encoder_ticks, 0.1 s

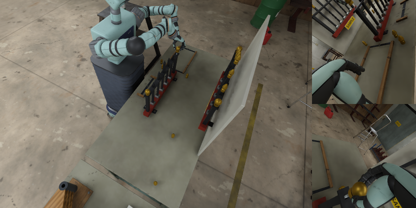R joints 119 31 -82 97 103 -77 90, 450 117 275, 0 0 -100, 87 50 0, 25, tips 14 20 104, 21 57 105, 6 57 105. L joints -25 63 43 128 120 -92 7, 298 420 141, 0 0 -100, -82 57 0, 81, tips 13 10 103, 20 -88 105, 5 -89 105. Torso joints 265. Base. Camera 744 -801 1015, -24 49 -84, 88 48 4
3403,2402,1114,3147,3216,1167,3068,25,14,20,104,21,57,105,6,57,105,1765,2759,2543,3504,3414,997,2123,81,13,10,103,20,-88,105,5,-89,105,265,0,0,2048

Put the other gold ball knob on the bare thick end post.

3399,2398,1112,3150,3206,1171,3076,10,16,34,100,19,49,103,5,52,103,1765,2759,2543,3504,3414,998,2122,81,13,10,103,20,-89,104,5,-90,105,265,0,0,2048
